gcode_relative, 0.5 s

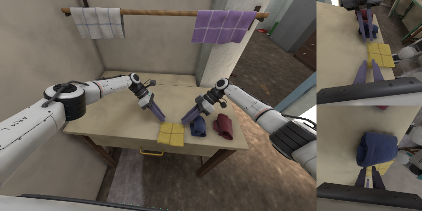R 526 -98 815, -27 58 -77, -94 0 33, 20. L 534 23 814, -27 -61 -74, -94 1 34, 20. Base. Head 6 49. Camera 148 8 1360, 66 7 -75, 10 -100 0

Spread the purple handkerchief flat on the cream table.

T1 G91 G1 X17.0 Y-17.4 Z52.1 A-0.1 B-16.0 C0.1 S29.1
T2 G91 G1 X18.9 Y18.6 Z52.7 A-0.2 B-16.4 C0.1 S29.1
